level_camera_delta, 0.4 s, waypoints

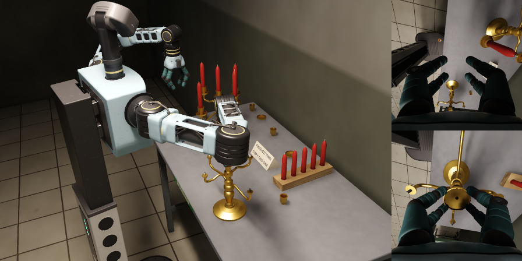R 58 827 1226, 0 100 1, 80 -1 60, 32, tips 19 -23 130, 19 24 131, -19 25 131, -19 -24 131. L -132 688 1622, 0 100 0, 85 0 52, 32, tips 18 24 131, 19 -24 131, -19 -24 131, -19 24 131. Base. Camera 1828, -3 50 87, 100 7 0

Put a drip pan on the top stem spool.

R502501498500500500485t500511497i501480493m501481494r501519494 L500500500500500500501t500501500i500500500m500499500r500500500 B500500500
